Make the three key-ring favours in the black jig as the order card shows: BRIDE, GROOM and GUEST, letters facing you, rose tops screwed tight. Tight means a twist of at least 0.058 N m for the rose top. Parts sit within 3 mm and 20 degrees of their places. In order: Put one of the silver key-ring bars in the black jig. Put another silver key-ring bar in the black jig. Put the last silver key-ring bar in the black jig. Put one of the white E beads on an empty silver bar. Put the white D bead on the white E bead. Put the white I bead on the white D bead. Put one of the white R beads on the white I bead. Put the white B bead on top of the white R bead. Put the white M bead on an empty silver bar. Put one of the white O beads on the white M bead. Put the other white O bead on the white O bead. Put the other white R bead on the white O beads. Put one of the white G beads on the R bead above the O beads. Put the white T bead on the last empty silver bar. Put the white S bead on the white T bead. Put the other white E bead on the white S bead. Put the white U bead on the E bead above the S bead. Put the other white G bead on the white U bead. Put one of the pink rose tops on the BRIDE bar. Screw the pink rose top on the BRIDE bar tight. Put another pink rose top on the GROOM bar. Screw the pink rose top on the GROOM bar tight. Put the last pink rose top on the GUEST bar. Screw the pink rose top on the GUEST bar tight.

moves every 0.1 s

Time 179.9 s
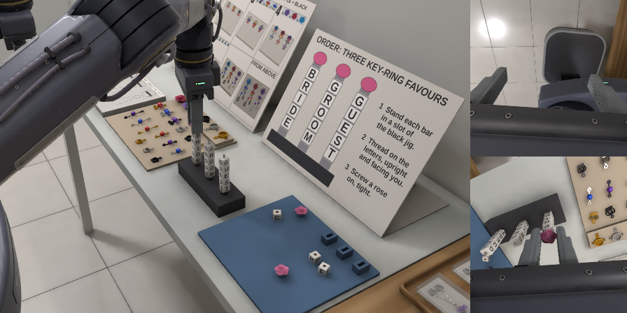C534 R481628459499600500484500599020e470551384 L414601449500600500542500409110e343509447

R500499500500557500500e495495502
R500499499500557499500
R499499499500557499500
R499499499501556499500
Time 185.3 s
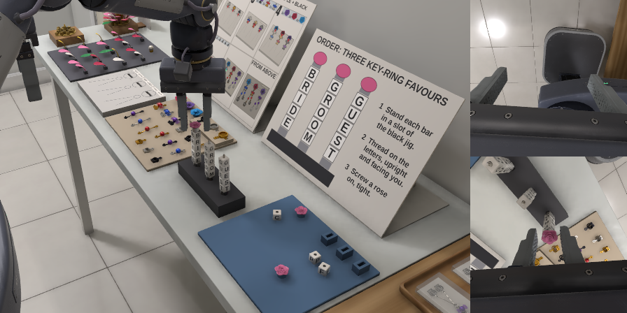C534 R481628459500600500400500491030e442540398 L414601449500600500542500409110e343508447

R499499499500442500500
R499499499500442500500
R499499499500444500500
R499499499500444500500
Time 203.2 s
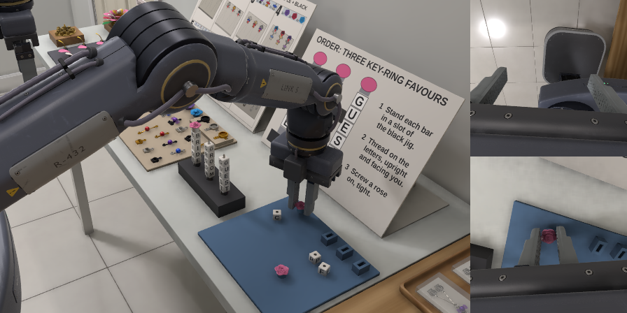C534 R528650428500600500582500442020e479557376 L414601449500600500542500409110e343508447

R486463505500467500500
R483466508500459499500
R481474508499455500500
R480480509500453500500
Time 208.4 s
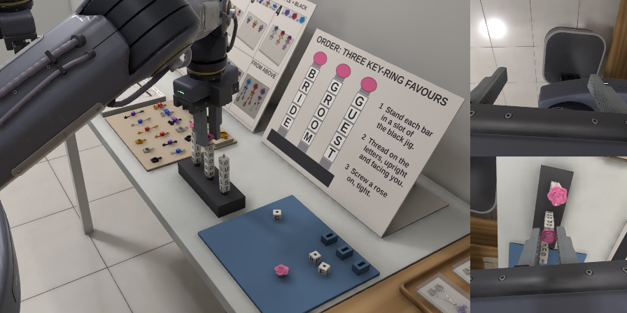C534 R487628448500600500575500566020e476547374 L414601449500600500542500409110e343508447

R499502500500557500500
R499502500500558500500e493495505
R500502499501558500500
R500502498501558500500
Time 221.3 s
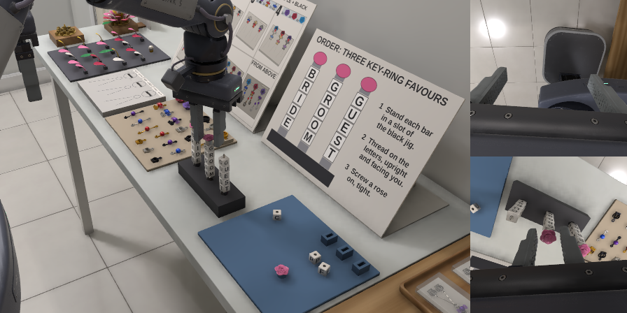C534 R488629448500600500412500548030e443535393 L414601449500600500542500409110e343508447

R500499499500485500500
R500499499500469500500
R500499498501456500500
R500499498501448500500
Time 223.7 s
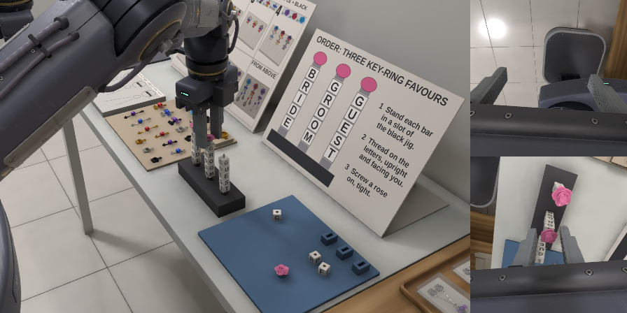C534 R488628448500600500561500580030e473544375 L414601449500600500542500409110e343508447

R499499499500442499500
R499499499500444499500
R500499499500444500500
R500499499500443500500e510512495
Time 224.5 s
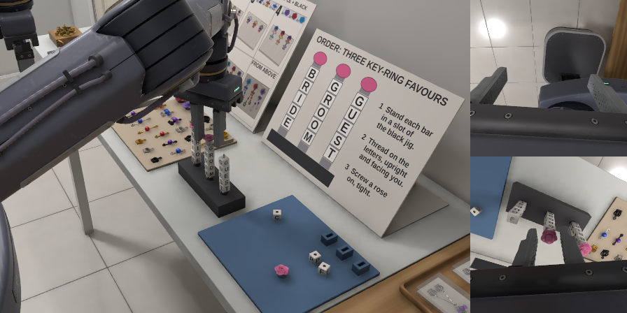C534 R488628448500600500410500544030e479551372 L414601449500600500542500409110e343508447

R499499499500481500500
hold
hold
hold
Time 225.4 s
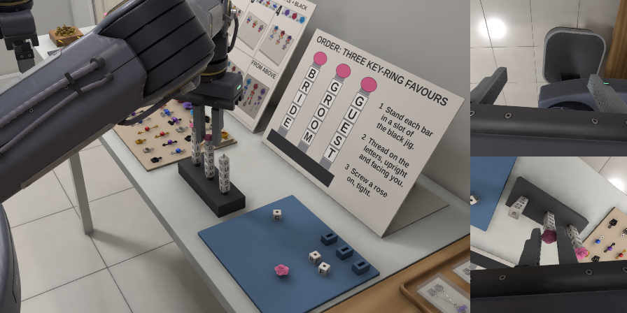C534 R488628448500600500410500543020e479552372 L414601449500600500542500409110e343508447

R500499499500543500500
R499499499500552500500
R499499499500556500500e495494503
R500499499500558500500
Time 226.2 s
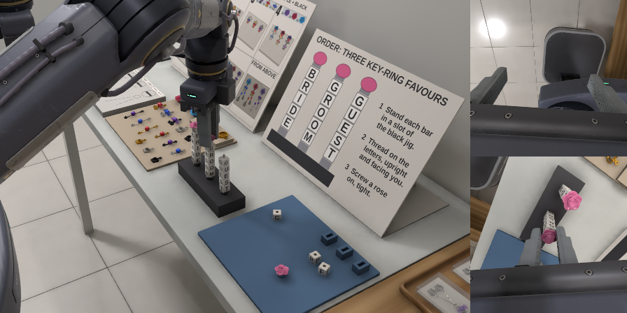C534 R488628448500600500540500592020e473544375 L414601449500600500542500409110e343508447

R500500499500556500500
R500500499500556500500
R500500499500558500500
R500500499500557500500e492495505
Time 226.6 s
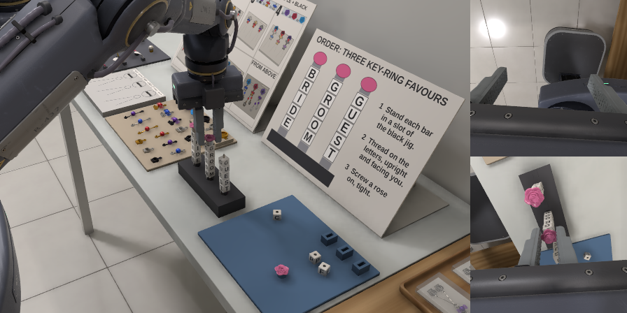C534 R488628448500600500595500532020e469541378 L414601449500600500542500409110e343508447

R500500499500558500500
R500500499500558500500
R499500499500557500500
R499500498500557500500
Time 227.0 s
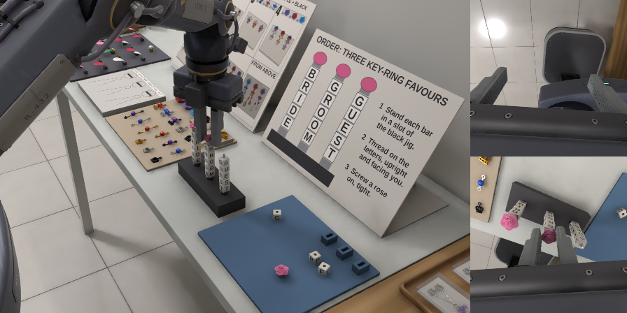C534 R488628448500600500579500439020e465538380 L414601449500600500542500409110e343508447

R500500498500558499500
R500500499500556500500
R500500499500556500500
R499500499500556500500
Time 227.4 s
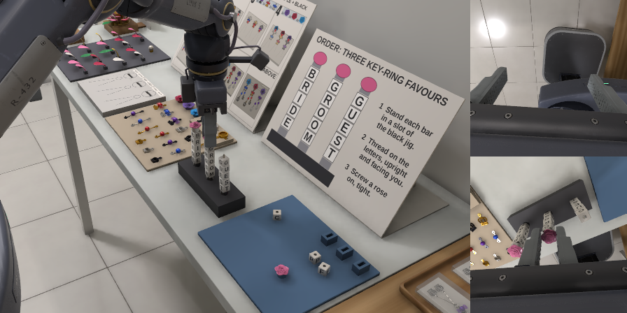C534 R488628448500600500506500400020e459536383 L414601449500600500542500409110e343508447

R499500498500556500500
R499500499500556500500e489498507
R499500499500557500500
R499500499500556500500
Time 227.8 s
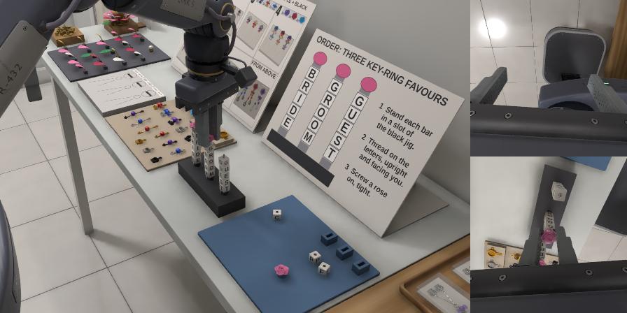C534 R488628448500600500430500429020e454535387 L414601449500600500542500409110e343508447

R499500499500558500500
R499500499500555500500
R500499499500540500500
R500499499500527500500
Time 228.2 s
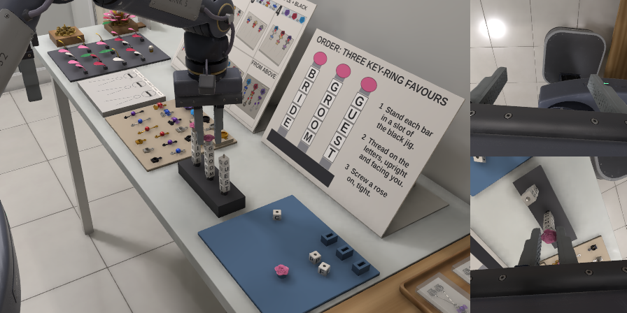C534 R488629448500600500400500491020e448534390 L414601449500600500542500409110e343508447

R500499499500520500500
R499499499500519500500
R499500499500519500500
R499500499500518500500
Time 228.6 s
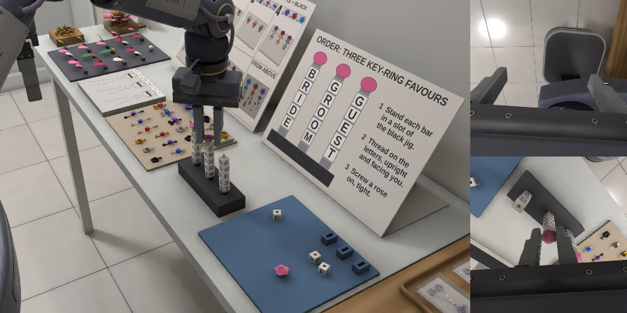C534 R488629448500600500402500520020e446535392 L414601449500600500542500409110e343508447

R499500498500515500500
R500500498500513500500
R500500499500511500500
R500499499500511500500
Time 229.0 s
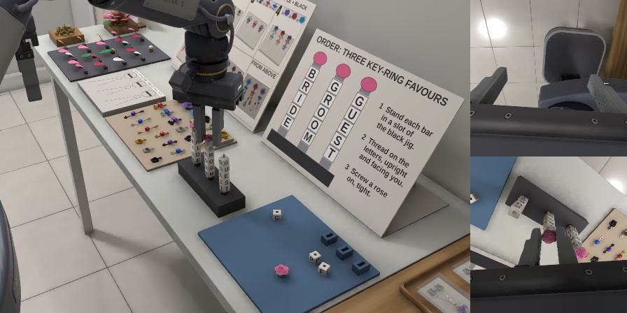C534 R488629448500600500406500535020e444535393 L414601449500600500542500409110e343508447

R499500499500511500500
R500499499500497500500
hold
hold
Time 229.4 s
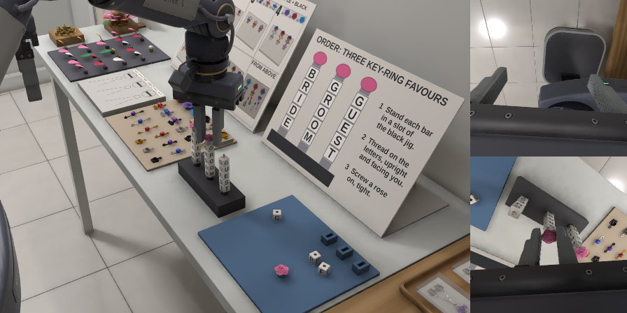C534 R488629448500600500407500537020e444535393 L414601449500600500542500409110e343508447

hold
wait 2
R499499498500513500500e493501505
R499499499500525500500e483504511
R499499499500519499500
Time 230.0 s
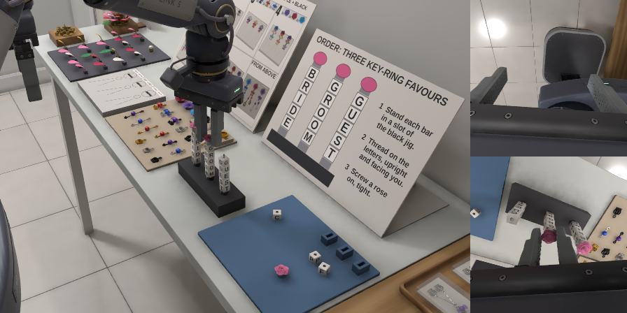C534 R488628448499600500417500556020e441536395 L414601449500600500542500409110e343508447

hold
R500499499
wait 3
R500499498
R500500498
hold
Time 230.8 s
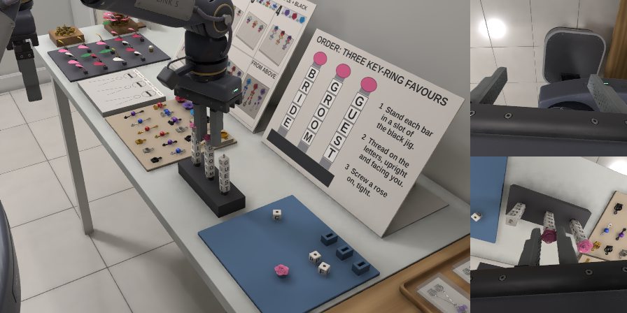C534 R488628448500600500418500558020e440536396 L414601449500600500542500409110e343508447

hold
hold
hold
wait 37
R500500498500501500514e497502503
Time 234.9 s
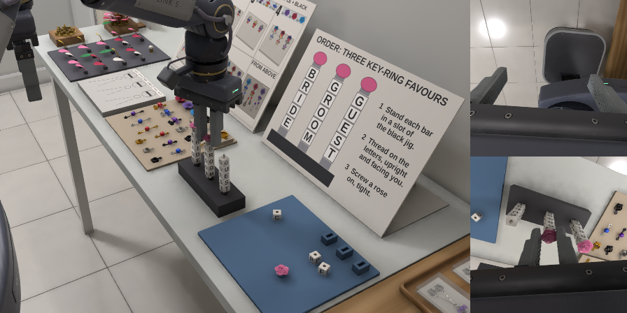C534 R488629448500600500418500558020e440536396 L414601449500600500542500409110e343508447

R500498498500501500511e494502504
R500490498e492499503
R501482497500497499500e494494498
R505483488500483499500e502489490
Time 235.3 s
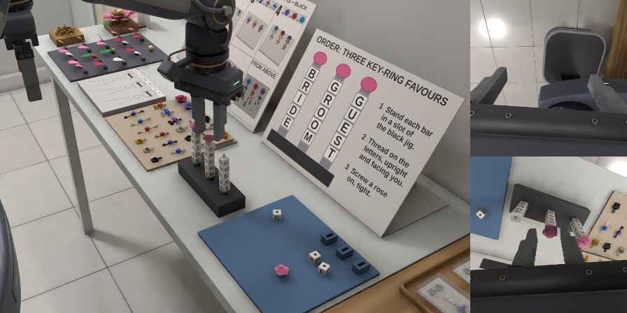C534 R488624447500600500416500554031e437535396 L414601449500600500542500409110e343508447

R511492477500467500500
R515503470500456500500
R516510467500452500500
R516513467500451500500
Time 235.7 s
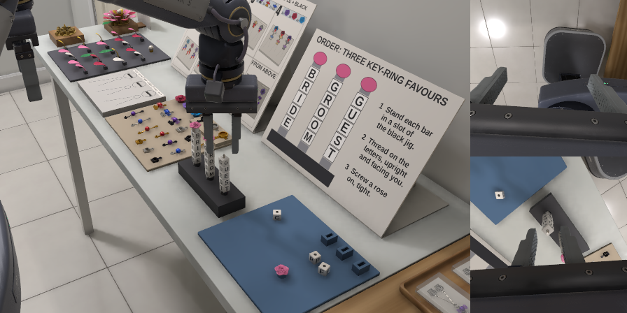C534 R495626434500600500400500492031e444530388 L414601449500600500542500409110e343508447

R516514467500450500500
R517515466500449500500
R516514467500451500500
R516514467500451500500
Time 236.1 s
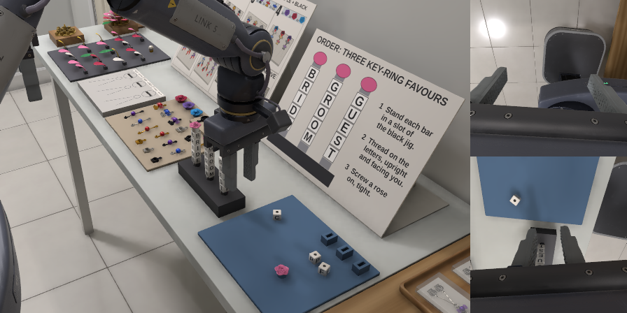C534 R501632422500600500426500433031e455528378 L414601449500600500542500409110e343508447

R516514466500450500500
R517515465500449500500
R517514466500450500500
R517514466500450500500
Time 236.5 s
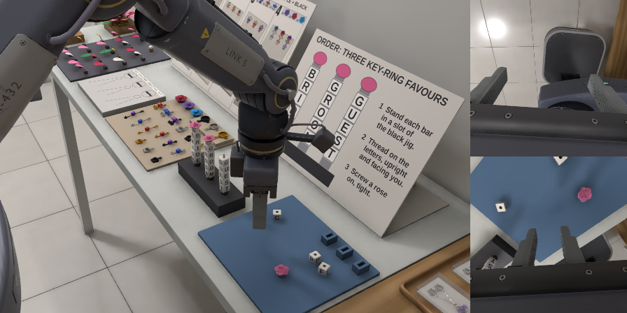C534 R510639406500600500501500400031e466529366 L414601449500600500542500409110e343508447

R515514468500451500500
R514514469500453500500
R514512472500458500500
R510508479500470500500
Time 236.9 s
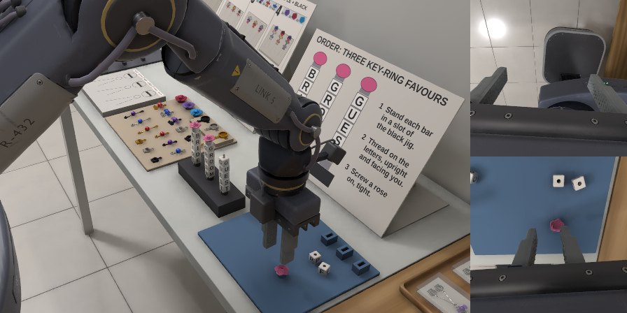C534 R516645394500600500562500421031e475533354 L414601449500600500542500409110e343508447

R506504487500481500500
R502502494500491500500
hold
hold
hold
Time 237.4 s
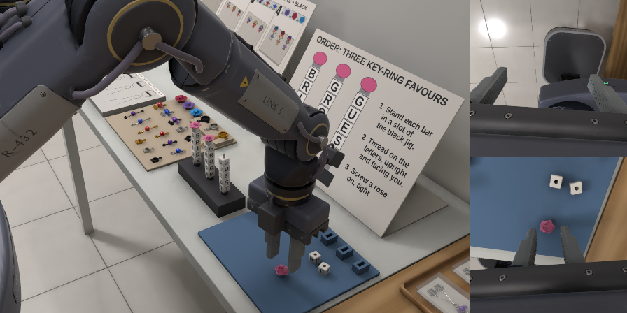C534 R517646391500600500571500429031e477534351 L414601449500600500542500409110e343508447

hold
hold
R498499500
hold
R499499500
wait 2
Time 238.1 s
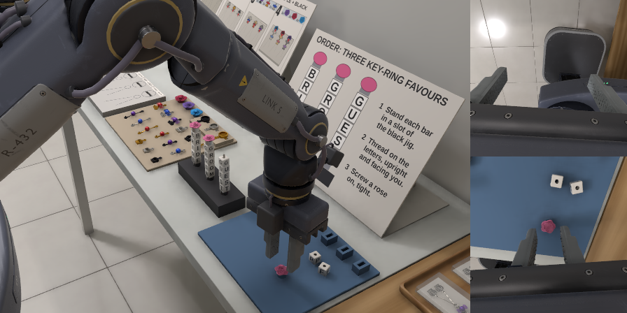C534 R517646392500600500571500429031e477534351 L414601449500600500542500409110e343508447

R500507500
R500514501
R500516500
R499514500
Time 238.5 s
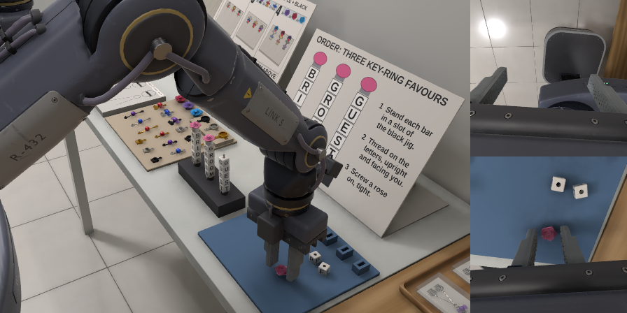C534 R517652392500600500571500429031e479537353 L414601449500600500542500409110e343508447

R499507500
hold
hold
R499499499500499500469
hold
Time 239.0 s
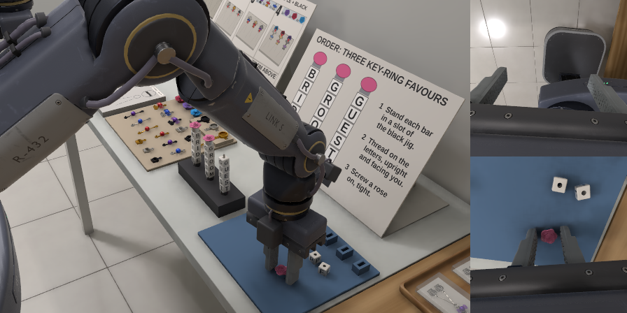C534 R517653392500600500571500430031e479538353 L414601449500600500542500409110e343508447

hold
R500500500
hold
hold
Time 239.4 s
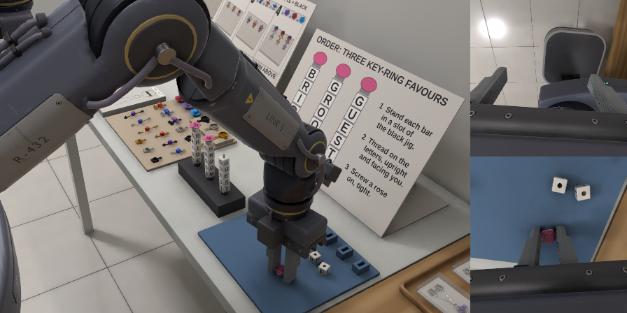C534 R517653392500600500571500430021e479538353 L414601449500600500542500409110e343508447

hold
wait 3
R499490500500499499500
R498480502500495499500
R495468508500481500500
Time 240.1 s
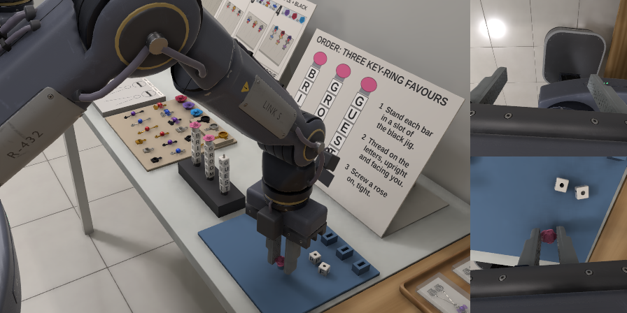C534 R517649393500600500573500432021e478535352 L414601449500600500542500409110e343508447

R491462514500467501500
R490466517500458500500
R489474519500453500500
R489481520500452500500
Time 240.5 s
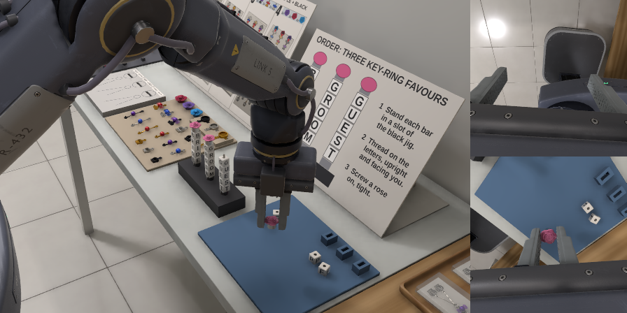C534 R513634401500600500600500494021e475531348 L414601449500600500542500409110e343508447

R489485520500452500500
R489488520500453500500
R489490520500452500500
R489492520500452500500
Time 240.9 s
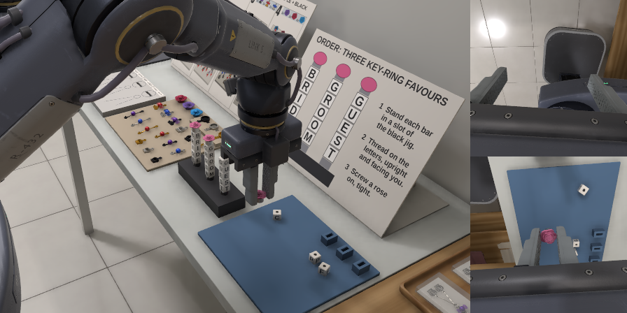C534 R508629410500600500579500561021e476532349 L414601449500600500542500409110e343508447

R489492520500451500500
R489493520500451500500
R489494520501452500500
R488494520501451500500
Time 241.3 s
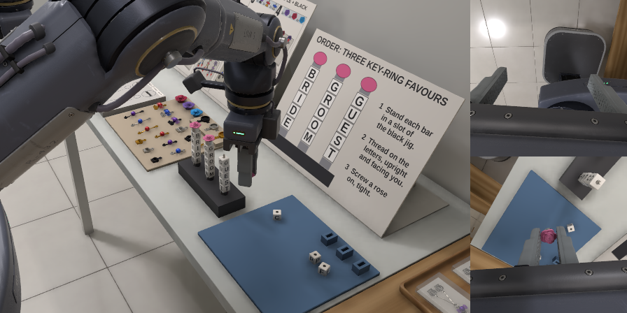C534 R504627418500600500527500596021e478536351 L414601449500600500542500409110e343508447

R489493520500451500500
R489493520500453500500
R489494520501452500500
R489494519501452500500
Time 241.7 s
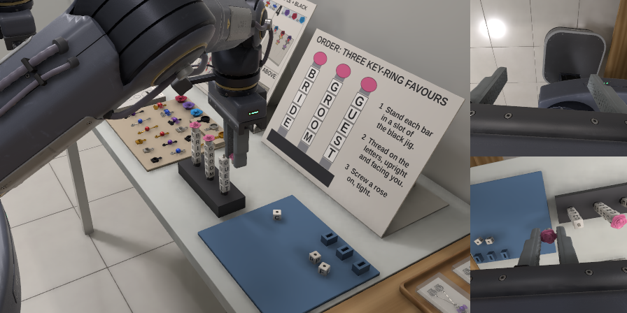C534 R499624428500600500448500585021e480540355 L414601449500600500542500409110e343508447

R489494520500452500500
R489494519500455499500
R491495516500460500500e503511510
R493496511500471500500e504511507
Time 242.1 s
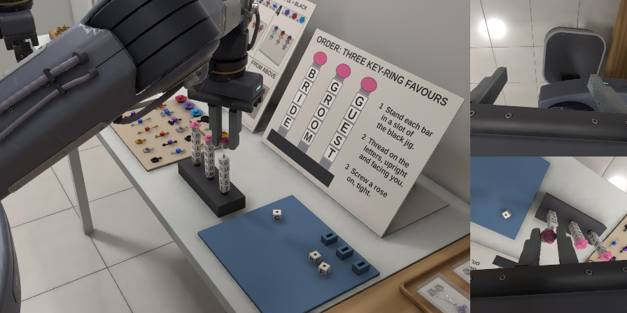C534 R495622436500600500407500538021e481544360 L414601449500600500542500409110e343508447

R496498506500483500500e506513502
R498498502501492500500e506510499
hold
hold
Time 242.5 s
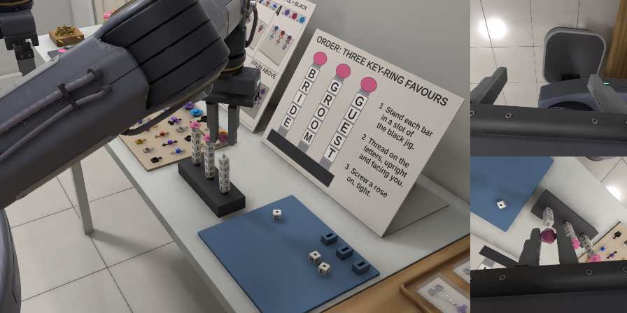C534 R494621437500600500404500528021e483548361 L414601449500600500542500409110e343508447

hold
R500501499
R500503499
R500504499
R499504499
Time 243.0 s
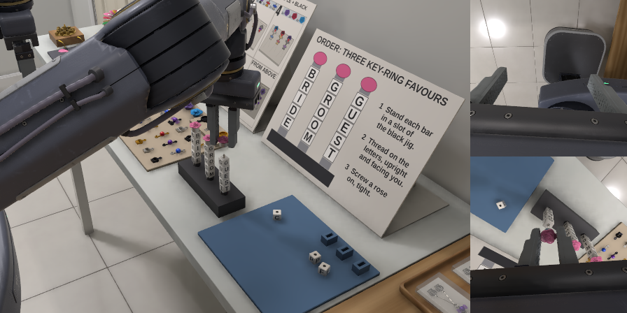C534 R494623437500600500404500528021e483548361 L414601449500600500542500409110e343508447

R499505499
R500505499
R500504499
R500505499
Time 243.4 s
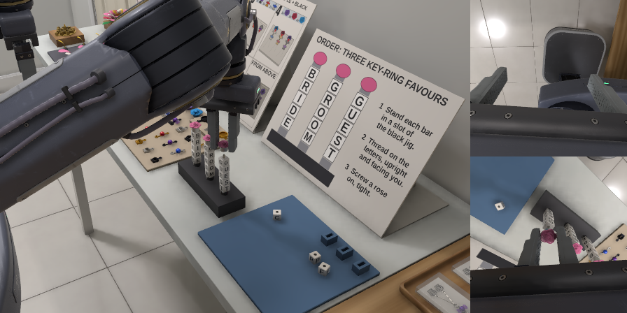C534 R495625437500600500404500528021e484549361 L414601449500600500542500409110e343508447

R499505499
R499505499
R499504499
R499504499
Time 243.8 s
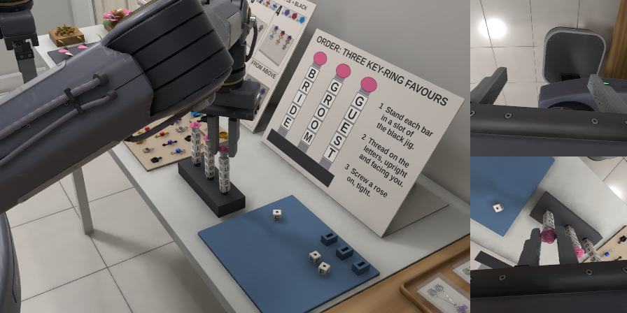C534 R494627437500600500404500528021e484550361 L414601449500600500542500409110e343508447

R499503499
hold
hold
R499501499499514500500
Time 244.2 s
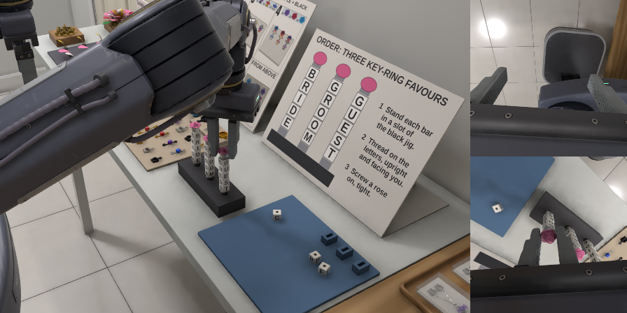C534 R494628437500600500405500530021e484550361 L414601449500600500542500409110e343508447

R499502499499531500500
R499502499500545500500
R499502499500552500500
R499502499500556500500e495494504
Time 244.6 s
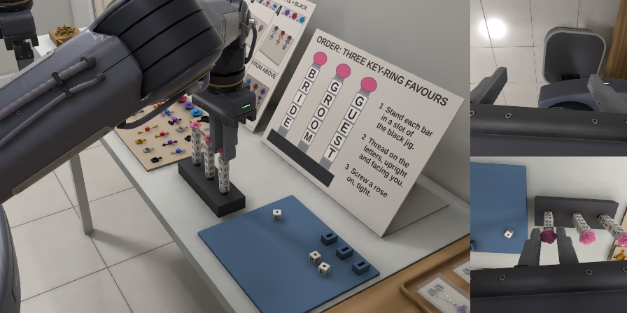C534 R494628437500600500446500584021e482547363 L414601449500600500542500409110e343508447

R499502499500559500500
R499502499500557500500
R499502499500557500500
R499502499500558500500
